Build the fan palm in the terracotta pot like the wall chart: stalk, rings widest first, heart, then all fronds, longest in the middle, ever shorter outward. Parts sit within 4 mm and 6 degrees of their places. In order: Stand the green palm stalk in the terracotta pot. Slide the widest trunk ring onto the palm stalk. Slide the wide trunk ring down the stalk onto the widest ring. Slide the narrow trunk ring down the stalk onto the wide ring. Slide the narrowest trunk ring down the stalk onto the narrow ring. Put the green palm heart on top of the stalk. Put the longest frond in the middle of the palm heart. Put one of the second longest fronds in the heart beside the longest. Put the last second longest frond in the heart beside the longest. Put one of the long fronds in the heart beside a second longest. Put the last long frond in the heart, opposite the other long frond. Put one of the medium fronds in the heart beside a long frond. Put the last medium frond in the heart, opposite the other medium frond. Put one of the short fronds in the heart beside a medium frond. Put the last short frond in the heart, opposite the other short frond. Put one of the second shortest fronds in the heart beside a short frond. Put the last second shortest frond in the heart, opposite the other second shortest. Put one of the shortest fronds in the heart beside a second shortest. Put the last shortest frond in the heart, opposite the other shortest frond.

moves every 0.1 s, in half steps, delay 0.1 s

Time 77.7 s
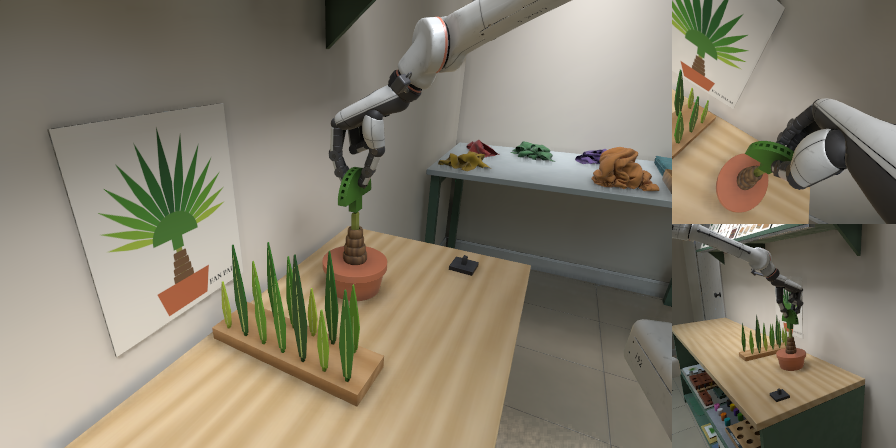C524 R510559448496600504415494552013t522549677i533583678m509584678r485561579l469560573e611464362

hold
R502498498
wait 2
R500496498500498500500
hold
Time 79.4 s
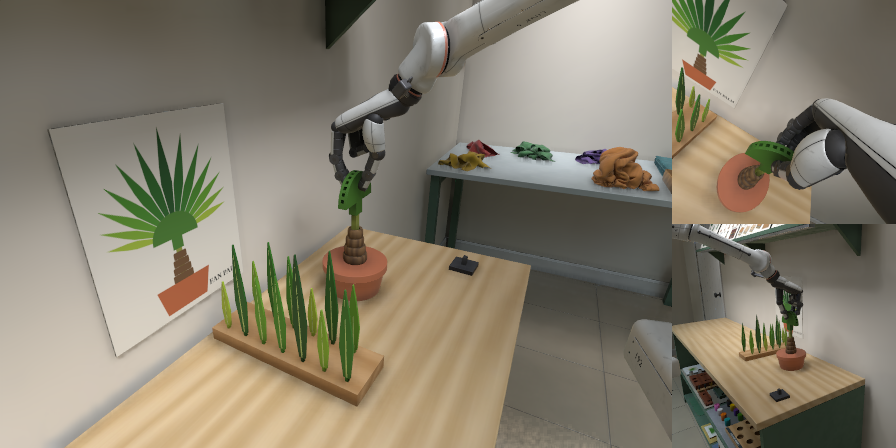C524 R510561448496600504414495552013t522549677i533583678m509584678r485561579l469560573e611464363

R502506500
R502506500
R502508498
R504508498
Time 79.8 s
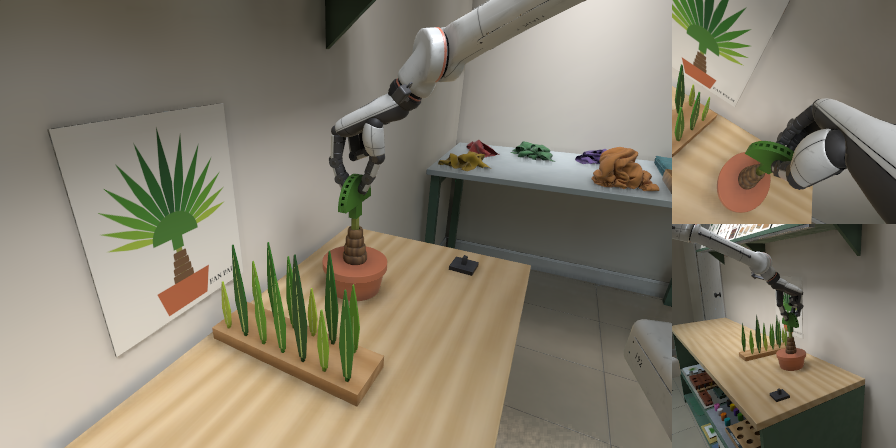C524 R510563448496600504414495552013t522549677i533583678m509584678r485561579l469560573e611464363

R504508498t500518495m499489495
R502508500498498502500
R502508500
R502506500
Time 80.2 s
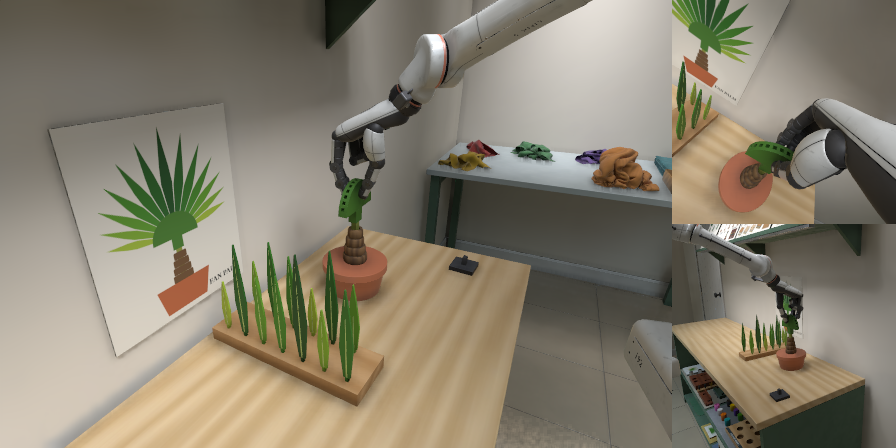C524 R510565448495600503414494551014t521548677i533583678m508583678r485561579l469560573e610465364

R502506498
R502506500
R502506500
R502504498
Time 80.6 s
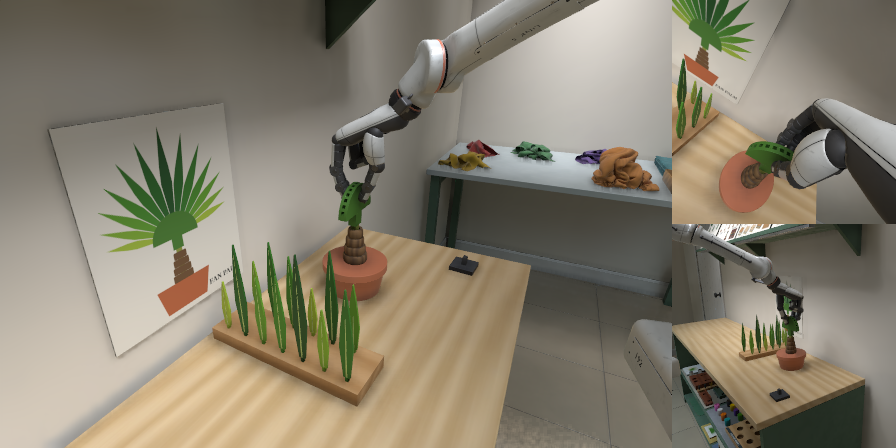C524 R510567448495600503414494551014t521548677i533583678m508583678r485561579l469560573e610465365

hold
R502500498
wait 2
Rt500510498i499495499m500495498
Rt501500500i500499500m500499500
Rt500499500i500501500m500501500
Rt500499500i500502500m500502500
Rt500499500i500503500m500503500
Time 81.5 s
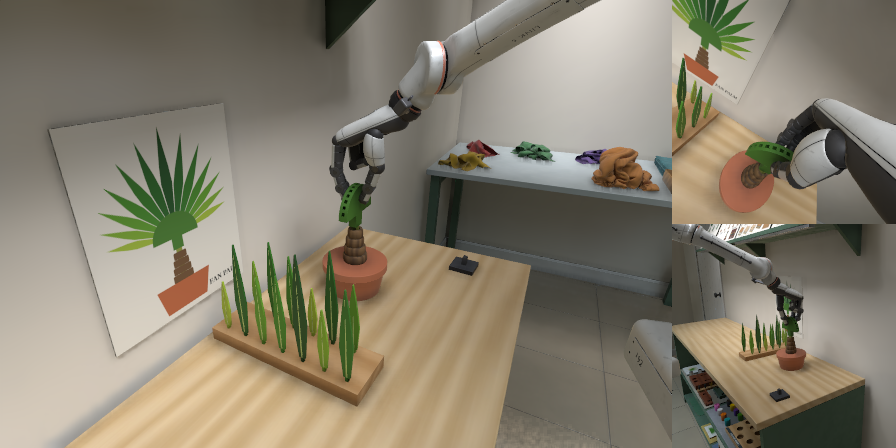C524 R510568448495600503414494551016t522546678i533583679m508584679r485561579l469560573e609465365

Rt500498500i500503500m500503500
Rt500493499i500507499m500507499r500497504l501497503
Rt500495499m500505499r501496505l500498504
Rr500497509l501497508
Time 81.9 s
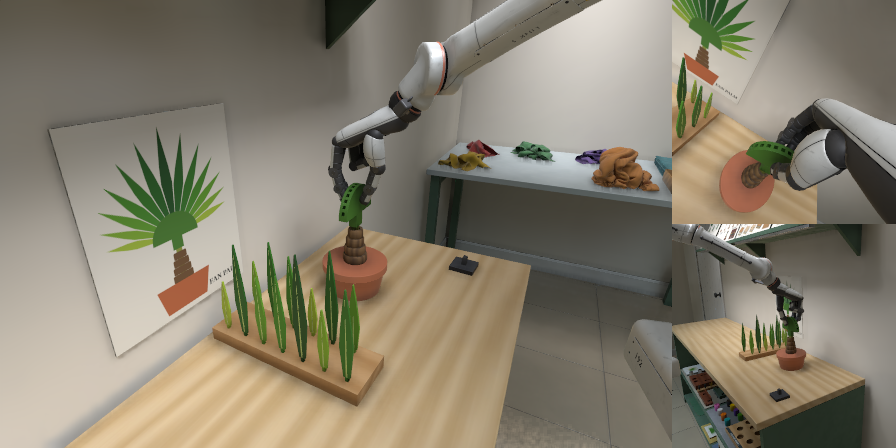C524 R510568448495600503414494551023t521543677i533588678m508589678r485560580l469559573e609465365

Rm501501500r500499507l501499505
R502484498t500499500i500502500m501502500r500499505
R502456498r500500503l501500502
R502438500r500500503l500500502
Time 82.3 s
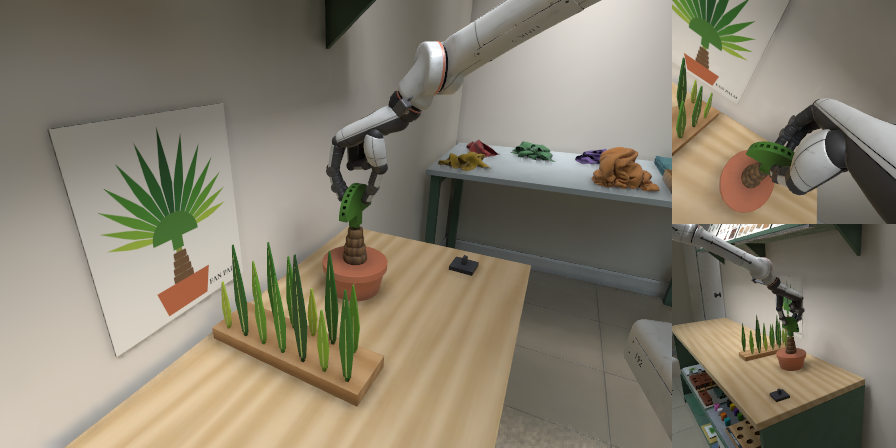C524 R510567448495600503414494551031t521540676i533592678m509592678r486557590l469556580e610465365

R502440500r500500503l500500502
R502462498l500500502
R502482498
Rr500500501l501499502
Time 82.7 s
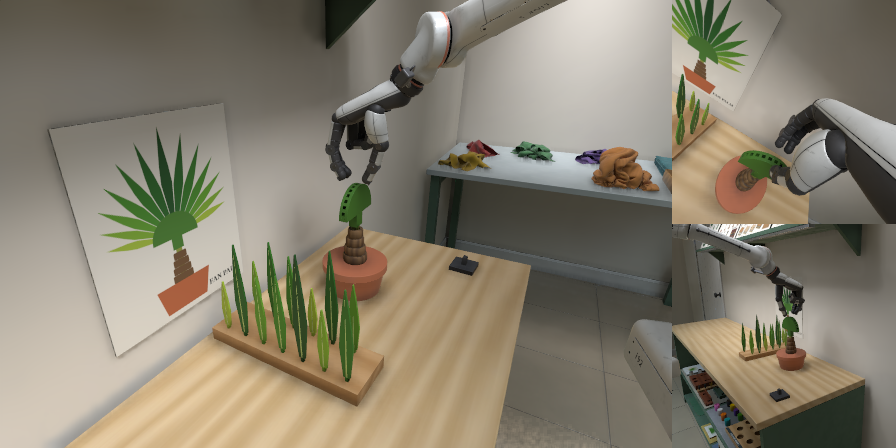C524 R510556448495600503414494551033t521539676i533594678m509594678r486557593l469556583e612464362

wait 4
R502498500
hold
hold
hold
Rt500498500i500503501m500499500
Rt500487503i499516504m499490494
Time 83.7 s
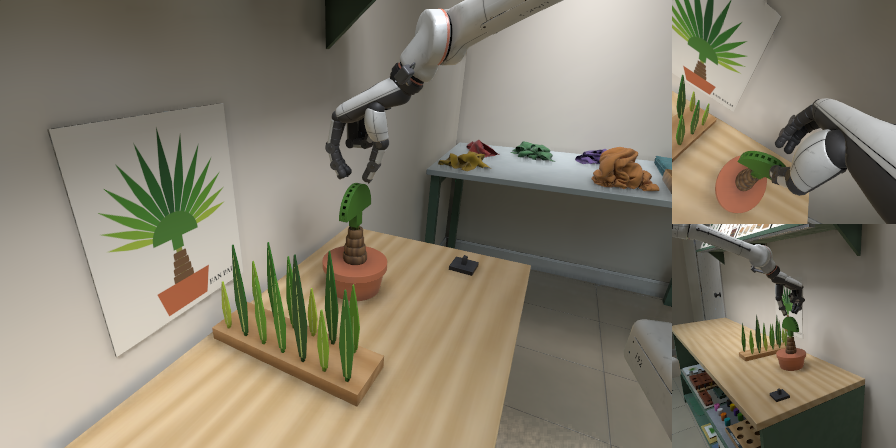C524 R510556448495600503414494551033t521539677i533594678m509594678r486557594l470555585e612464362

Rt500470503i496530503m498474468
Rt500455500i493540500m499472446
Rt501463497i491533496m500481446
Rt500475495i492521495m501494468
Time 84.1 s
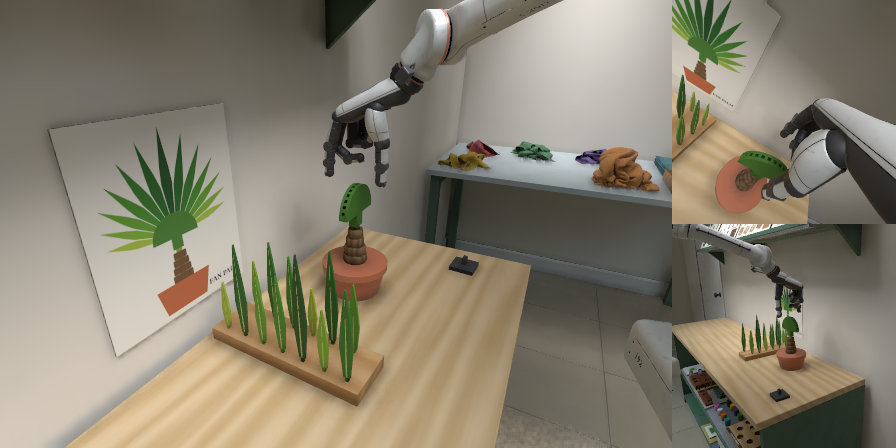C524 R510556448495600503414494551076t521501679i528633681m507564632r486557594l470555585e612464362

Rt500489497i495510496m501500484
Rm501501491
hold
hold
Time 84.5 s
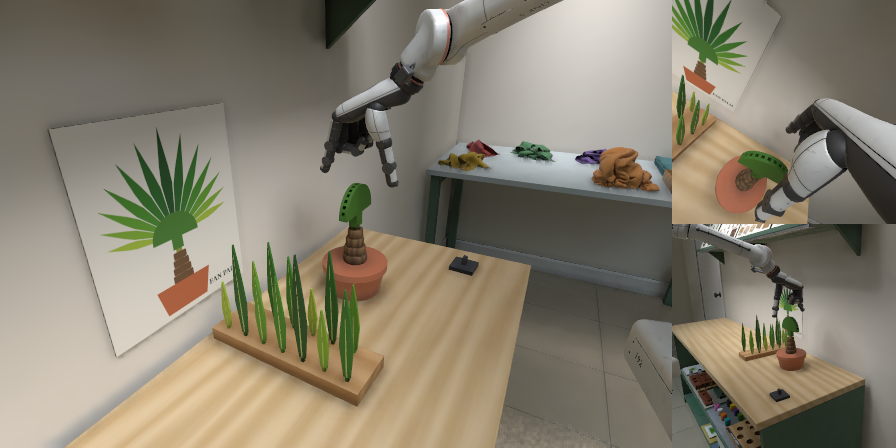C524 R510556448495600503414494551096t521484675i522642678m509562608r486557594l470555585e612464362

Ri500506498
R500498496500498500500t500505502i500497500
R497498490500494498500t500511501i500491500
R493498484500490498500t500513501
R491496479500488498500t500512501i500494499
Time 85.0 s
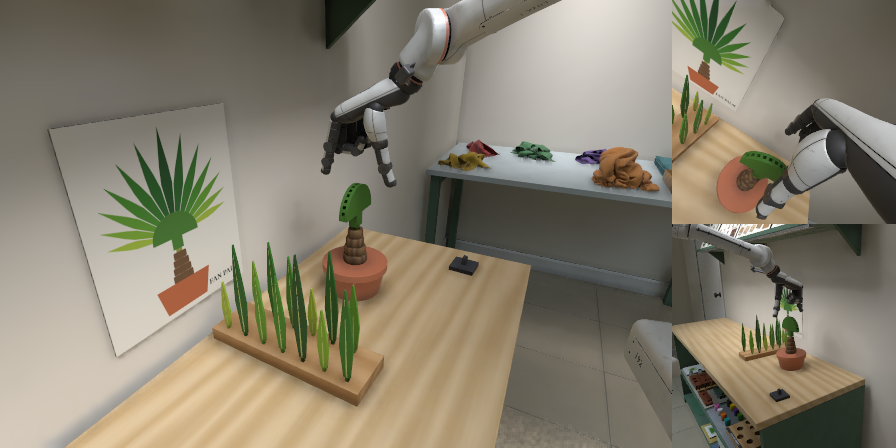C524 R510556447496600503412495548086t521491676i521634680m509562605r486557594l470555585e612464362

R488496473498486498500t500506499i500493499
R486496467498484498500t500504499i500489500
R484498467498482498500t500509500i500490500
R482496465498480498500t500510500i500489500
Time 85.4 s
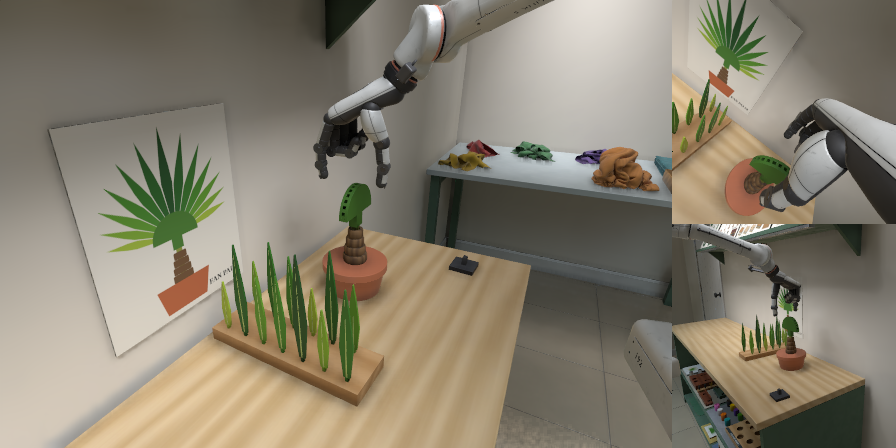C524 R506555441497600501407497538070t521502677i522624678m509562605r486557594l470555585e611464362

R484496467498480498500t500510500i500489500
R484498467498480500500t500509500i500489500
R486500467496480500500t500509500i500488500
R486498467496480498500t500509500i500488500
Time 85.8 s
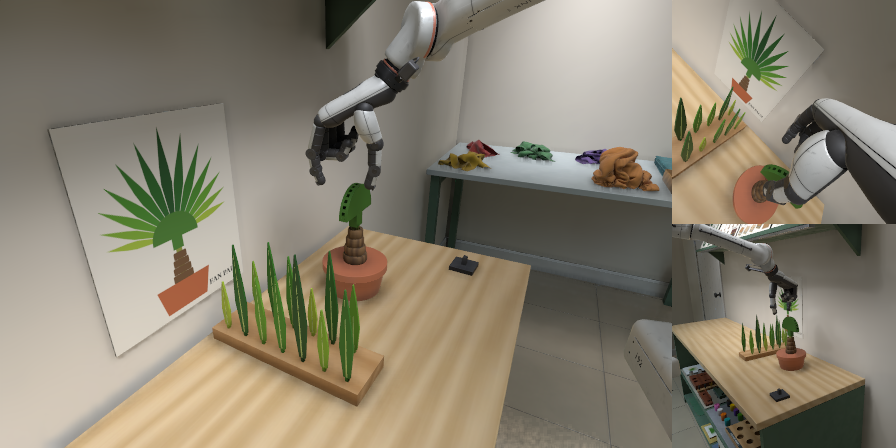C524 R503555435498600501403498525053t521513677i522612678m509562605r486557594l470555585e609465362

R486498467498480500500t500509500i500487500
R486498467498482500500t500510500i500487500
R486500467498482500500t500511500i500487500
R486498469496480500500t500512500i500493500
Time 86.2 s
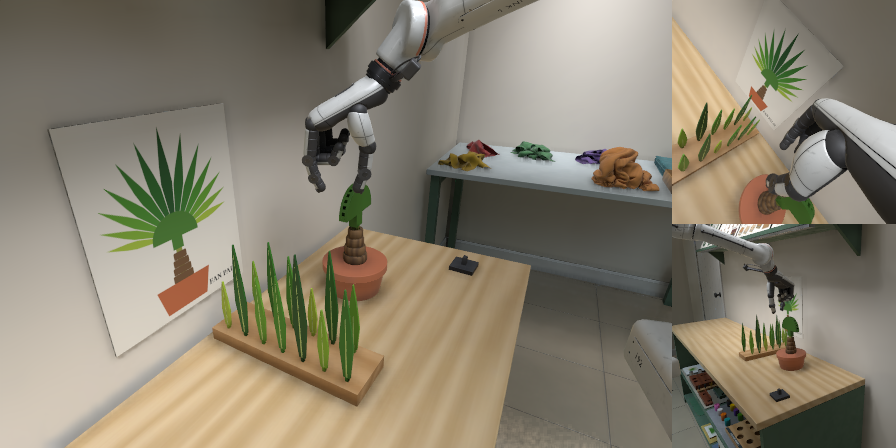C524 R499555426499600499400499509030t521526677i522594679m509562605r486557594l470555585e608465363

R488500469496480500500t500512500i500493500
R488500469498480500500t500513500
R488500467498480502500i500498499
R488498467496480502500t500505498i501494498m500500499r500501499l500500499
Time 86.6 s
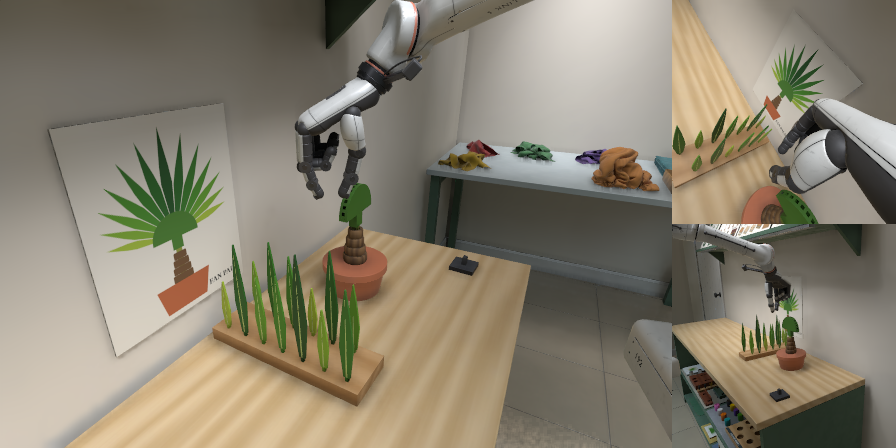C524 R497556420500600498400500495013t521540677i522586679m509562605r486557594l470555585e605466364

R488500469496482502500t500502500i500500499m499500500r500501500l500501500
R488502471498482502500t500503499i500499500
R490502469498480502500t501509498i501494498m500500497r500500497l501500498
R490500467496480500500t501516495i502487496m500500495r500500496l501500496
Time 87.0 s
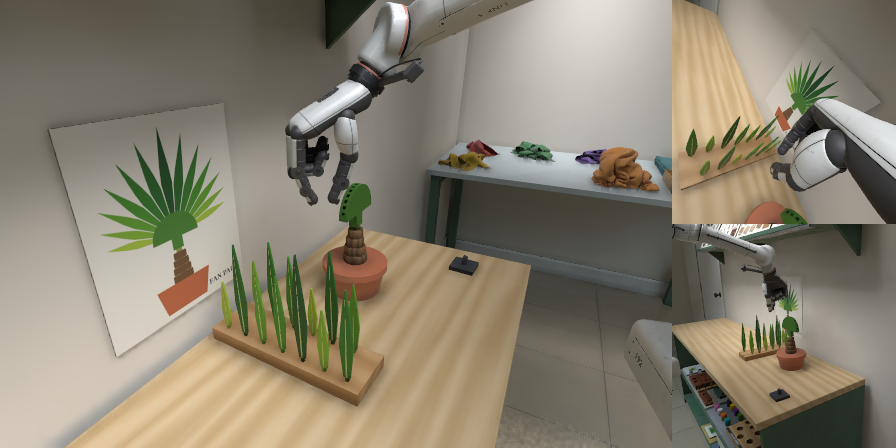C524 R493556413499600496402498480006t522545677i522583677m509562605r486557594l470556584e603467364

R490500469496480502500t501514496i502487496r500500496
R490502469498480502500t500507498i501494498m500500495r500500496l501501496
R490504469498482502500t499491503i498511503m500500505r500500504l500499504
R490502469496482502500m500500503r500500503l500499503
